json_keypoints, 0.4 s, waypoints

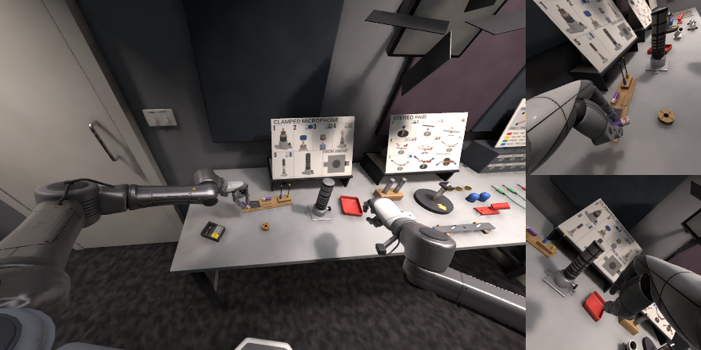R 563 -328 182, 48 -9 -87, 86 23 45, 7, tips 16 34 135, 17 66 135, 6 47 81, -11 44 72. L 650 143 79, -13 -28 -95, -84 55 -5, 4, tips 16 -34 134, 17 -58 136, 7 -49 68, -11 -46 60. Base. Camera 139 8 707, 75 8 -66, 11 -99 0
{"right": {"points": [505.8, -318.0, 286.8, 551.3, -331.5, 175.7, 574.7, -325.1, 187.8], "thumb": [15.7, 33.5, 134.5], "index": [16.7, 66.3, 135.2], "middle": [6.2, 47.3, 80.6], "ring": [-10.8, 43.7, 71.6]}, "left": {"points": [665.9, 176.5, 193.2, 640.5, 149.6, 78.4, 660.4, 136.5, 79.5], "thumb": [15.7, -33.7, 134.5], "index": [17.5, -58.5, 136.0], "middle": [6.8, -49.0, 68.3], "ring": [-10.9, -46.3, 60.2]}, "base": [0.0, 0.0, 0.000]}

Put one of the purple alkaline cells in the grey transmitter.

{"right": {"points": [505.9, -318.1, 286.7, 551.3, -331.7, 175.6, 574.9, -325.2, 187.8], "thumb": [15.9, 33.6, 134.6], "index": [16.3, 67.2, 135.3], "middle": [6.4, 46.8, 80.5], "ring": [-11.1, 43.8, 70.9]}, "left": {"points": [654.9, 212.3, 196.7, 615.8, 205.5, 83.0, 626.1, 188.4, 82.3], "thumb": [16.8, -47.7, 130.4], "index": [19.5, -44.9, 131.2], "middle": [6.8, -48.9, 68.1], "ring": [-10.9, -46.5, 60.8]}, "base": [0.2, 0.0, 0.000]}
